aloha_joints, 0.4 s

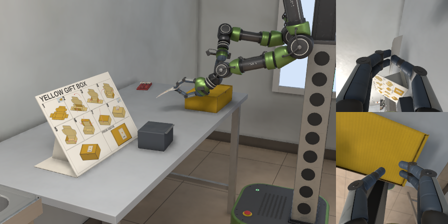R joints -15 -10 108 41 -93 85, 393 -60 142, 15 6 -99, 35 -94 0, 29, tips 0 -24 146, 12 23 147, -12 23 147. L joints 1 -24 98 -11 -32 14, 495 259 144, 98 15 -13, -13 0 -99, 0, tips 0 5 144, 12 -8 146, -12 -8 146. Torso joints 768. Base. Camera -177 1975 632, 37 -88 -31, -92 -39 0
[0.022, -0.411, 1.708, -0.188, -0.563, 0.246, 0.00, 0.000, 0.005, 0.144, 0.012, -0.008, 0.146, -0.012, -0.008, 0.146, -0.263, -0.177, 1.881, 0.712, -1.616, 1.481, 0.23, 0.000, -0.024, 0.146, 0.012, 0.023, 0.147, -0.012, 0.023, 0.147, 0.768, 0.000, 0.000, 0.000]

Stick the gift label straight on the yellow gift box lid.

[-0.514, -0.486, 1.775, -0.627, -0.698, 0.930, 0.00, 0.000, -0.001, 0.141, 0.012, -0.003, 0.144, -0.012, -0.005, 0.144, -0.116, -0.161, 1.835, 0.854, -1.569, 1.551, 0.24, 0.000, -0.024, 0.146, 0.012, 0.023, 0.147, -0.012, 0.023, 0.147, 0.768, 0.000, 0.000, 0.000]
